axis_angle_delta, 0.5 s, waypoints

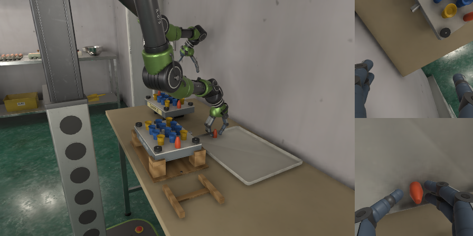R 518 -45 28, -7 2 -100, -98 17 7, 34, tips 0 -26 145, 12 25 146, -12 25 147. L 648 450 240, 0 0 -100, -77 64 1, 126, tips 0 75 145, 12 -74 147, -12 -74 147. Base. Camera -156 -851 535, 45 80 -38, 87 -49 1

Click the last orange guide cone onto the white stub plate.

right position: 0.0 0.0 -0.1; rotation: -0.41 0.50 -0.77 0.2; gripper: 2.0; thumb: 0.0 0.8 0.0; index: 0.0 -0.8 0.0; middle: 0.0 -0.8 0.0
left position: 0.0 0.0 0.0
base: 0.0 0.0 0.0
